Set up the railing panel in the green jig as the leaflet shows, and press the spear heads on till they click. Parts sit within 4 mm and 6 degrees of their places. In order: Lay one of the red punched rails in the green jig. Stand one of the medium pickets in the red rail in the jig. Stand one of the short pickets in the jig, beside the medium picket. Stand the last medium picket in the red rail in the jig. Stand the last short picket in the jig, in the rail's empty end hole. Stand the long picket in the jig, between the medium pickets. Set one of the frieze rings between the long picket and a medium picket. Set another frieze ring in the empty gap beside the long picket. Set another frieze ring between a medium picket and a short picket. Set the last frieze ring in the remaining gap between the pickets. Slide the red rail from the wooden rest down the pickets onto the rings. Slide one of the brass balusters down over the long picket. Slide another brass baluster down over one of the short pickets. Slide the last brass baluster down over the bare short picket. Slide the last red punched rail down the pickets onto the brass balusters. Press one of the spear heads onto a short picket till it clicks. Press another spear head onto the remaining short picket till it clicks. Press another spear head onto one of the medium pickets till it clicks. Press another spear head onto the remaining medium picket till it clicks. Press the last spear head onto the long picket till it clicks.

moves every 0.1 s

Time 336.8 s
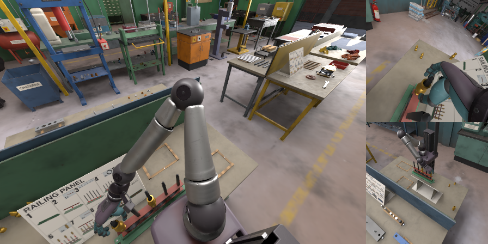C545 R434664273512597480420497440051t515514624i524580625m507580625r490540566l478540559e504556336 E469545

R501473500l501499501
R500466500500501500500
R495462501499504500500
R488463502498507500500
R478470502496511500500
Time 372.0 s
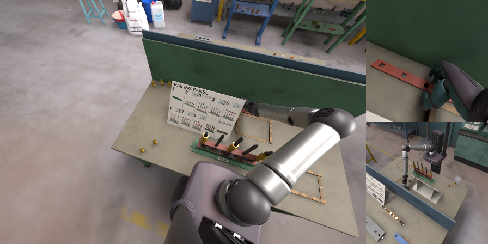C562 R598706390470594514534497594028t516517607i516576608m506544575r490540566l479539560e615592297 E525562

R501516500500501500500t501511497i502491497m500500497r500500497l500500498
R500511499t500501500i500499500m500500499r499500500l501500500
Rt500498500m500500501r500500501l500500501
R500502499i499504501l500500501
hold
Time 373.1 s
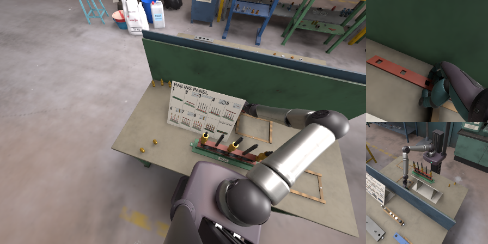C562 R598710390470594513535498594021t517522606i517570608m506544574r490540566l479539560e615596298 E525562

Ri500495500
Rt500503501i500495500
Rt500503501i500501500
Rt500504501
Rt499503499i501495498
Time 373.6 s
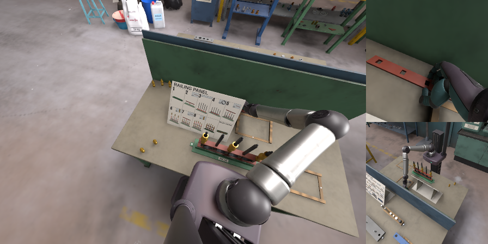C562 R598710390470594513535498594015t518526606i518568608m506544574r490540566l479539560e615596298 E525562

Rt500511496i502485493m500500497r500500497l500500498
Rt501519492i504478488l501500497
Rt502522491i505477487m500500497r500500497
Rt502523490m500500497r500500497l501501497
Ri505477486m500500497
Rm500500497r500500497l500500498
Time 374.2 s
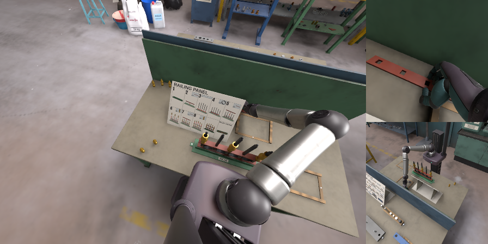C562 R598710390470594513535498594015t518526606i517566608m506544570r491540562l479540556e615596298 E525562

Rm500500497r500500497l500500498
hold
Rm500500497r499501497l500501498
R499500499
R499496499
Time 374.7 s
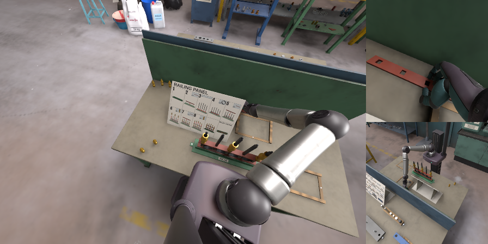C562 R598710390470594513535498594014t518526606i517566608m506544565r490541557l478541552e615596298 E525562

R499490499m500501498r500501499l500501499
R499480499t502521490i505478487
R499470499t501518491i503482490m500501498r500501499l500501499
R500470498t501520489i504480488r500501499
R500474498t502523488i505478487r500502499
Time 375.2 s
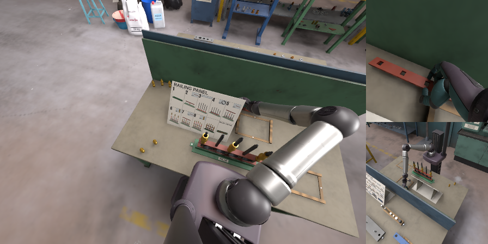C562 R598702390470594514535498594015t518526607i518566608m506545562r490542556l478542551e614589297 E525562

R500484499t502524487i505477485
hold
Ri505477485
hold
hold
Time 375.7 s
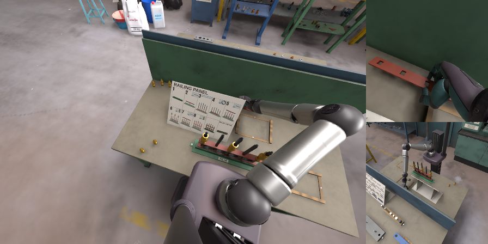C562 R598699390470594514535498594015t518526608i517566609m506545562r490543556l478542551e613586297 E525562

hold
Rm499495502
hold
hold
hold
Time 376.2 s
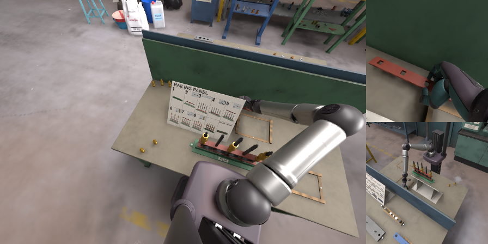C562 R598699390470594514535498594012t518526608i517566609m505540564r490543556l478542551e613586297 E525562

hold
hold
hold
hold
hold
R500494499
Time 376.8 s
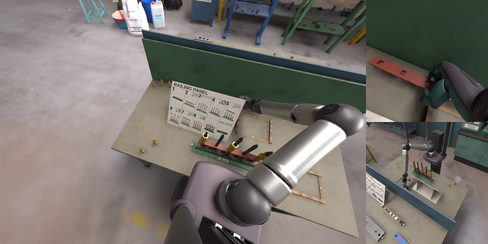C562 R598699390470594514535498594012t518526608i517566609m505540564r490543556l478542551e613586297 E525562

R500490499
R500482499
R500474499
R500465499
R500457498
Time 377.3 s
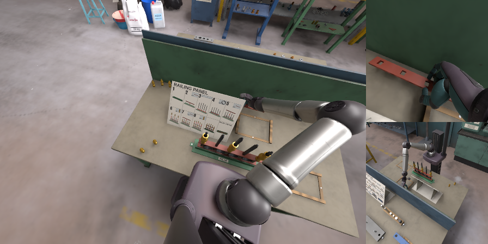C562 R598692390470594514535498594012t518526608i517566609m505540564r490543556l478542551e610580296 E525562

R499449497501501500500
R498444495
R496440493502501500500
R495438489502500501500
R492435483
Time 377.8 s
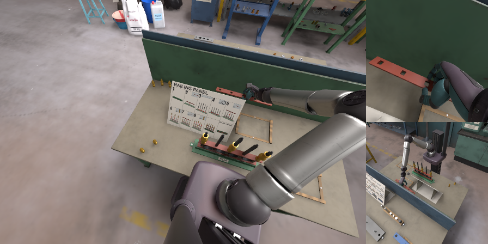C562 R597672388470594515536496593012t518526608i517566609m505540564r490543556l478542551e603561289 E525562

R491434478501498501500
R488434473500497501500
R487437468498497501500e462455464
R484440463496497500500e455456464
R482445459494496499500e449459464
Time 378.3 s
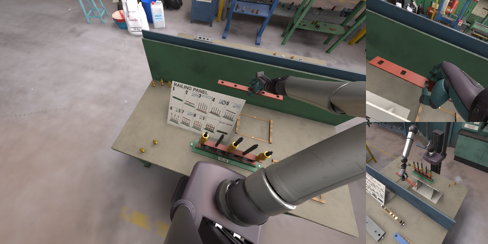C562 R592643377469594514533497594012t518526608i517566609m505540564r490543556l478542551e589541274 E525562

R481452455493497498500e447465463
R481459452492498498500e446471464
R482468455491499497500
R485477460492500497500
R489486470493500498500
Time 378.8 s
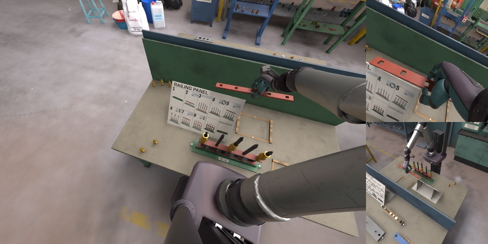C562 R584627358472596503531506595012t518526608i517566609m505540564r490543556l478542551e567529259 E525562

R493492479495501499500
R497495489
hold
hold
hold
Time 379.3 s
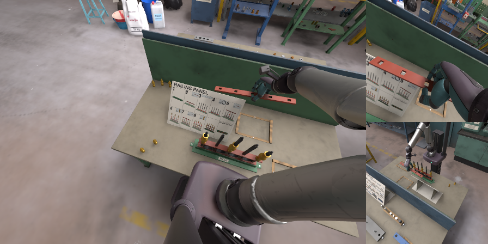C562 R582625353473596499532510594012t518526608i517566609m505540564r490543556l478542551e562527256 E525562

R500498498
hold
B497500500
B487499500
B473497500
B458496500
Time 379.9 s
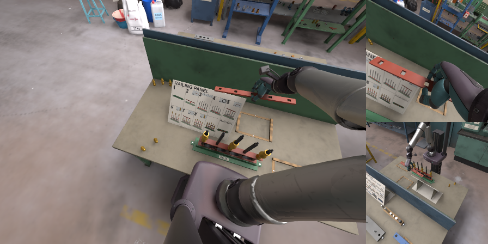C562 R582625352473596499531510594012t518526608i517566609m505540564r490543556l478542551e561527254 E525562

B448495500
B441494500
B438494500
B438494499
B443495499
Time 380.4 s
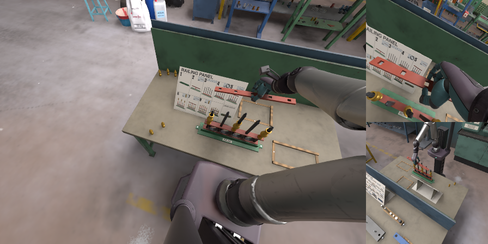C562 R582625353473596499531510594012t518526608i517566609m505540564r490543556l478542551e562527256 E525562

R501498500 B451495500
B462496500
B475497500
hold
hold
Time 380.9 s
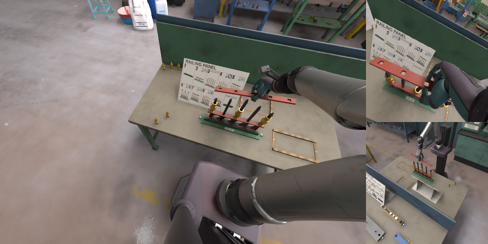C561 R582625353473596499532509594012t518526608i517566609m505540564r490543556l478542551e563527257 E525562

hold
hold
hold
hold
hold
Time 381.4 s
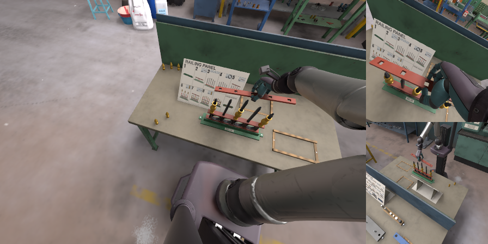C562 R582625353473596499531510594012t518526608i517566609m505540564r490543556l478542551e562527256 E525562

hold
R500499499
R500501499
R500506499
R500510499
R500513499
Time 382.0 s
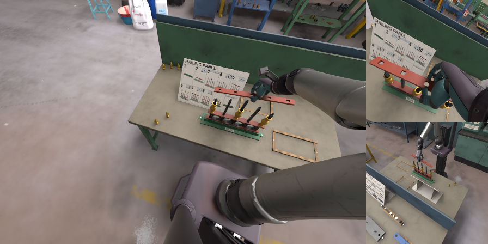C562 R582627353473596499531510594012t518526608i517566609m505540564r490543556l478542551e563528257 E525562

R500513498
R501510499
R501506498
R501502499
hold
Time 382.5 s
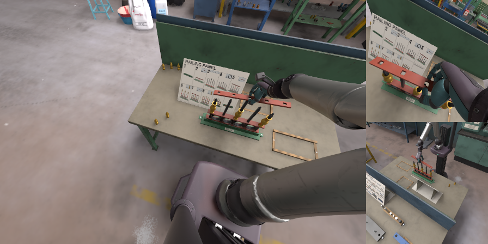C562 R582632353473596499531510594012t518526608i517566609m505540564r490543556l478542551e566529259 E525562

hold
hold
hold
hold
hold
R501498498
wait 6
R500498499499499500500
R500499499
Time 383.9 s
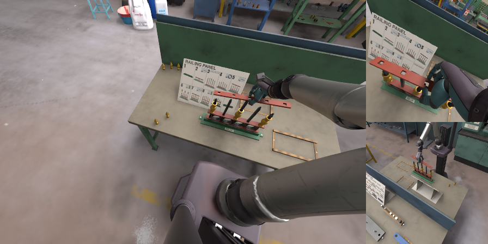C562 R582632353473596499531510594012t518526608i517566609m505540564r490543556l478542551e566529259 E525562

R500501500499499500500
R500503500
R500504500
R500504499
R500504499
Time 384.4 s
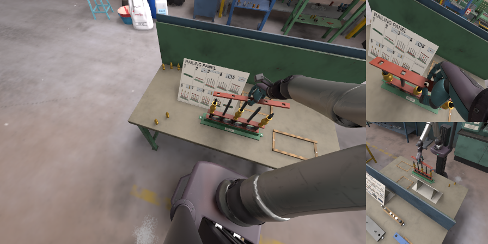C562 R582635353473596497530511595012t518526608i517566609m505540564r490543556l478542551e568529260 E525562

R500505499
R500505500
R500505500
R499505500
R500505499
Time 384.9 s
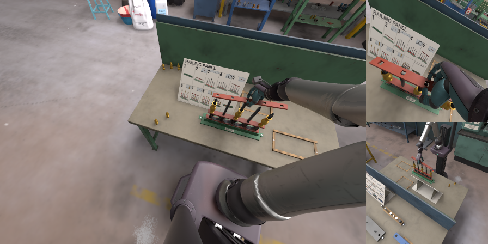C562 R582637353473596497530511595012t518526608i517566609m505540564r490543556l478542551e570530262 E525562

R500504499
R500503499
R500501499
hold
hold
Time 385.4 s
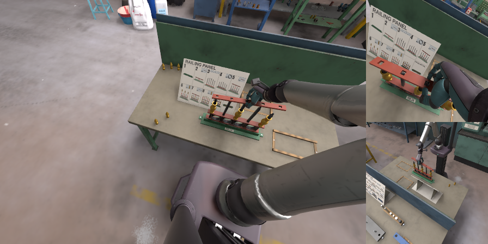C562 R582640353473596497530511595012t518526608i517566609m505540564r490543556l478542551e571531263 E525562

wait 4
R500498499
R500499499
R500501499
R500502499
R500503499
R500504499
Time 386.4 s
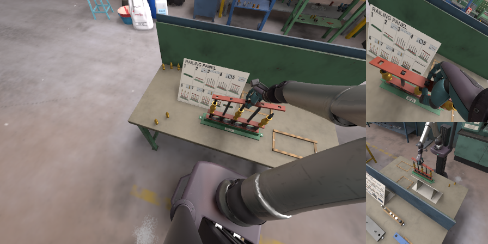C562 R582641354473596497530511595012t518526608i517566609m505540564r490543556l478542551e572531264 E525562

R500504499
R500504499
R500504499
R500504499
R500504499
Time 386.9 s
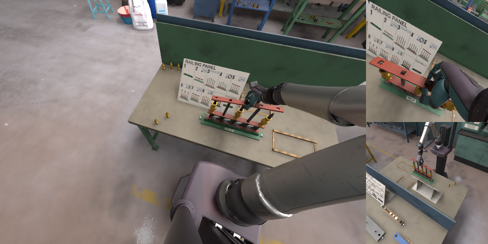C562 R582644354473596497530511595012t518526608i517566609m505540564r490543556l478542551e573532265 E525562

R500502499
hold
R500499499
hold
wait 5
R500499499
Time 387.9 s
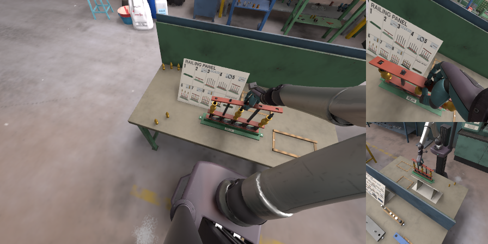C562 R582645354473596497530511595012t518526608i517566609m505540564r490543556l478542551e574532266 E525562

R500501499500500499500
R500503499
R500504499
R500505499
R500504499
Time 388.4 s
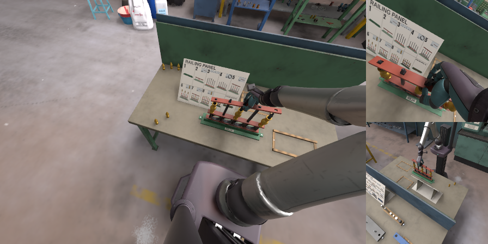C562 R582647354474596497530511595012t518526608i517566609m505540564r490543556l478542551e575533267 E525562

R500503499
hold
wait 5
R500499499
R500500499
R500501499499500499500
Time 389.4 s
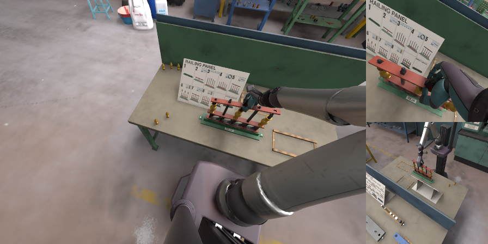C562 R582649354474596497530511595012t518526608i517566609m505540564r490543556l478542551e576533268 E525562

R501503499
R501504498
R501505498500500499500
R501505498500500498500
R501504499
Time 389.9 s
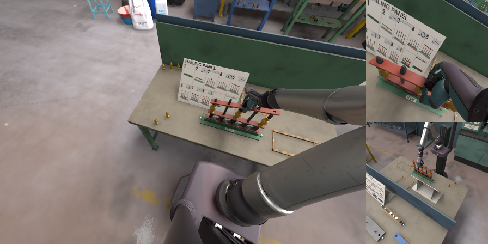C562 R582651353475597496530511595012t518526608i517566609m505540564r490543556l478542551e577534269 E525562

R501504499
R500505499
R500505499
R500505499502500500500
R500505499503500500500
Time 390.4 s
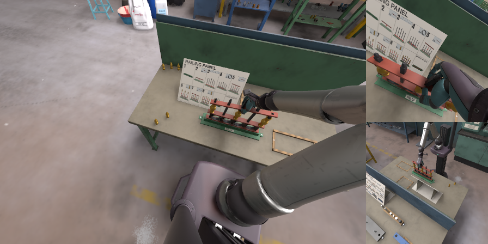C562 R582654354476597497530511595012t518526608i517566609m505540564r490543556l478542551e579535271 E525562

R500506498505500500500
R500506497506500500500
R501505496507500500500
R501503496506500500500
R501502496505499500500
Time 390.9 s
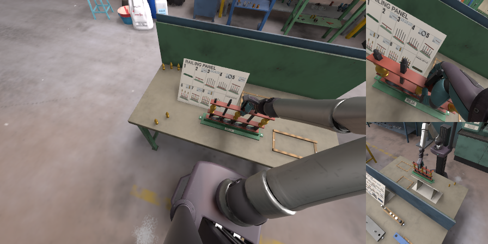C562 R582657353476597504530504595012t518526608i517566609m505540564r490543556l478542551e588539267 E525562

R501501497
hold
hold
hold
hold
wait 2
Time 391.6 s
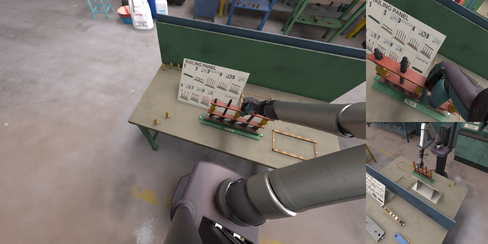C562 R582658353476597507529501596012t518526608i517566609m505540564r490543556l478542551e592540266 E525562

Rt495493507
Rt485487508
Rt485488508
Rt485487504
Rt490493503
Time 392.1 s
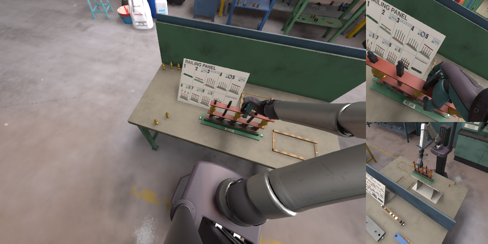C562 R583658353476597507530501595025t501508618i519555604m505540564r490543556l478542551e591540265 E525562

R497500494t494501502
Rt498511501
Rt501511501
Rt500503500
Rt499496500
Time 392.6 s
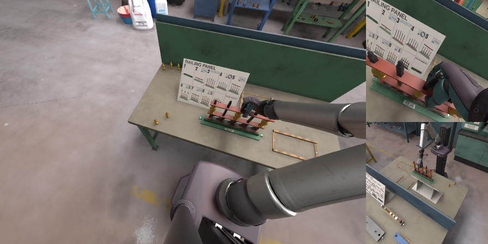C562 R583658353476597507530500595018t497515619i519556604m505540564r490543556l478542551e592541266 E525562

hold
Rt499498500
Rt500501500
Rt501501500i502490492
Rt500499500i501496498
Rt499498502i499501500
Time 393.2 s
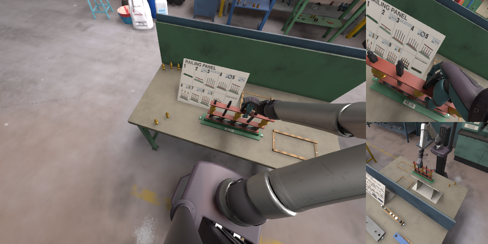C562 R583658353476597507530500595021t497512619i520556604m505540564r490543556l478542551e591540266 E525562

Rt498497503i499502500
Rt499499502i499501499
Rt501502497
Rt505505492i500500499m500500501
Rt506507488
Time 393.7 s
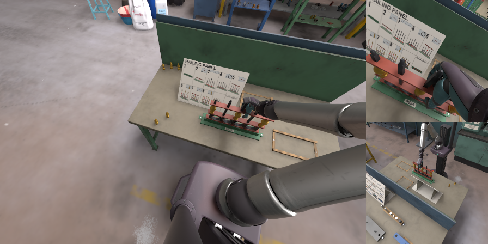C562 R583658353476597507530501596023t498513618i518561604m505540564r490543556l478542551e592540266 E525562

Rt506507491
R499500498i500499500
Rt502502498
Rt501502498i500498500
hold
hold
Rt500502498i500497499
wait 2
Ri501496499
Rt500502499
Rt500503499
Rt500504499i501495499
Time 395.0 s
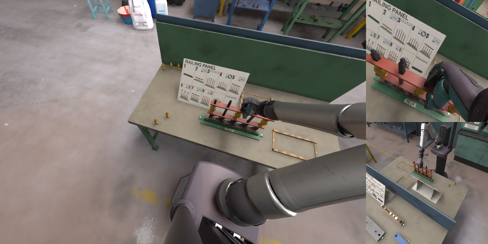C562 R582658353476597507530501596016t504520608i519562605m505540565r490543556l478542551e592541266 E525562

Rt499505499i500495498
Rt499506499
Rt500506498i501494497
Rt500507498i501493497
Rt501507498i501492496
Ri501491496
hold
Ri502490495
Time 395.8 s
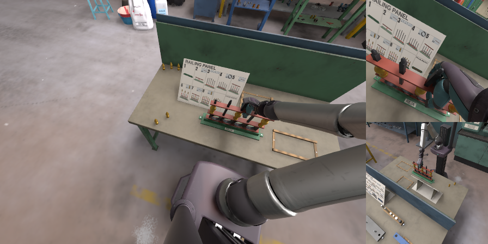C562 R582658353476597507530501595014t503523609i518564606m505540565r490543556l478542551e592540266 E525562

hold
Ri502489495
hold
Ri502488494
hold
Rt502507498
Ri502487493
hold
hold
Rt502507498i503486492
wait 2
Rt502507498i502486491
Rt502507498i502485491
hold
Ri503485491
